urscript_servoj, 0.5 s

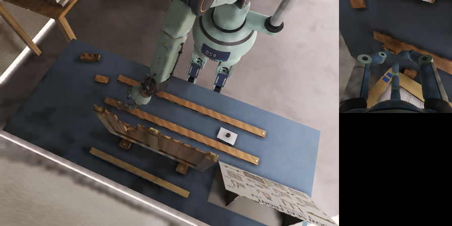R joints 19 50 104 -82 25 -11, 470 -286 98, 11 -50 -86, 37 82 -44, 26, tips 0 -21 147, 18 10 146, -18 11 146. Torso joints 301. Base. Camera 822 27 1026, -36 -12 -92, -38 92 3
servoj([0.3275, 0.8803, 1.8080, -1.4356, 0.4292, -0.1848])
rq_move(208)
set_thumb([0.000, -0.021, 0.147])
set_index([0.018, 0.010, 0.146])
set_middle([-0.018, 0.011, 0.146])
set_torso([0.301])
set_base([0.000, 0.000, 0.0000])

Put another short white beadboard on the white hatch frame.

servoj([0.2384, 0.9481, 1.7602, -1.4443, 0.6179, -0.7584])
rq_move(206)
set_thumb([0.000, -0.022, 0.146])
set_index([0.019, 0.011, 0.146])
set_middle([-0.019, 0.011, 0.146])
set_base([0.000, 0.000, 0.0001])
